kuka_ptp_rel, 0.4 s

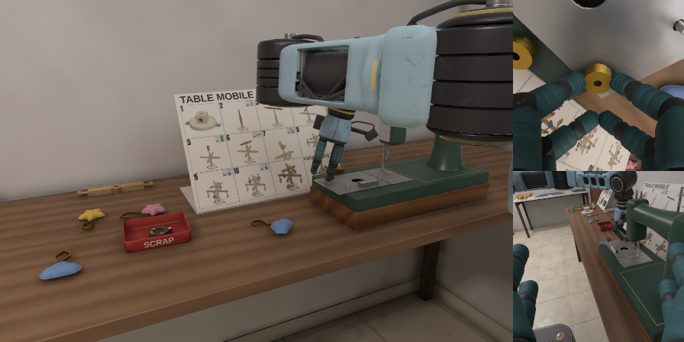R joints -7 44 38 102 -45 99 -147, 368 -337 265, 19 98 -7, 98 -20 -9, 112, tips 19 -66 131, 19 66 131, -19 66 131, -19 -66 131. L joints 89 18 -94 74 76 -91 24, 566 107 96, 14 22 -97, -85 53 0, 17, tips 19 16 131, 19 -17 131, -19 -7 127, -19 7 127. Torso joints 614. Camera -162 516 370, 90 -31 -31, -33 -94 -2

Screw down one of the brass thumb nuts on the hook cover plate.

R: PTP_REL {A1 0.18, A2 0.24, A3 0.09, A4 0.03, A5 0.22, A6 -0.07, A7 0.34}
L: PTP_REL {A1 0.65, A2 6.96, A3 -0.34, A4 7.09, A5 2.66, A6 11.89, A7 -47.13}
L: GRIP(1.8)
SET_torso({t1 -2.7})
